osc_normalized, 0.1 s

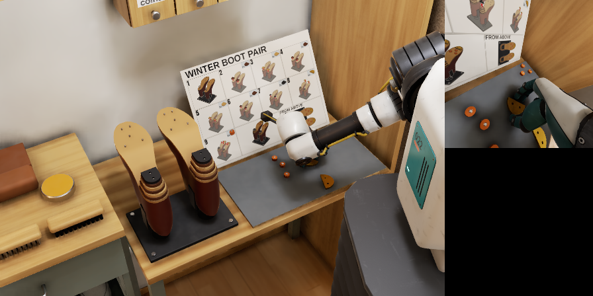R 108 -587 764, 0 0 -100, -71 -70 -1, 37, tips 15 22 124, 24 73 125, 6 76 125, -10 41 59, -22 41 54. Base. Camera 368 581 1912, -1 -73 -68, -100 6 -4

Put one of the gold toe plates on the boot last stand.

[-0.004, -0.003, 0.062, 0.000, 0.000, 0.000, 0.21, -0.001, -0.011, 0.000, 0.000, 0.007, 0.000, 0.000, 0.000, 0.000, 0.001, -0.002, 0.013, -0.003, -0.005, 0.012, 0.000, 0.000, 0.000]
